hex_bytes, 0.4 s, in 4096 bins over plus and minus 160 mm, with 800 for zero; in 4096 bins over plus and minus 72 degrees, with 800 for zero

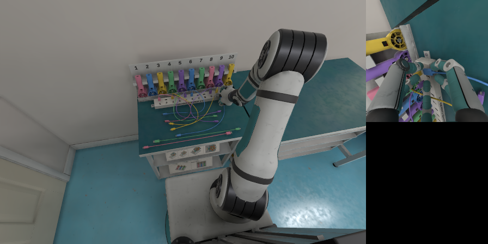R 250 706 681, -13 69 71, -85 30 -44, 36, tips 0 -26 147, 25 -8 147, 15 21 147, -15 21 147, -25 -8 147. Base. Head -10 56. Camera 756, 0 83 56, 100 0 0

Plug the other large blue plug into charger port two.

8848358907B8783832C5C800800800800800800800800800800800800800800800800800800800800
